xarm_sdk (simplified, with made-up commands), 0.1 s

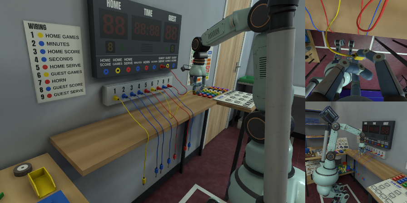R 343 -145 1023, 1 -1 -100, -41 -91 1, 21, tips 0 28 101, 14 3 146, -13 4 146. Base. Camera -92 719 1262, 62 -72 -32, -74 -67 5
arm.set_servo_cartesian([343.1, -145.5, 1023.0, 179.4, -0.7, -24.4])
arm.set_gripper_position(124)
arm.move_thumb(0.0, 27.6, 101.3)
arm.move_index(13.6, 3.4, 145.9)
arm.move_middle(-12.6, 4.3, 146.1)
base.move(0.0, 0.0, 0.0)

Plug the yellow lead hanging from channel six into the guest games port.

arm.set_servo_cartesian([360.6, -132.6, 1070.6, 168.7, -0.7, -18.4])
arm.set_gripper_position(34)
arm.move_thumb(0.0, 27.5, 101.4)
arm.move_index(3.0, 1.9, 141.7)
arm.move_middle(-1.4, 3.1, 141.6)
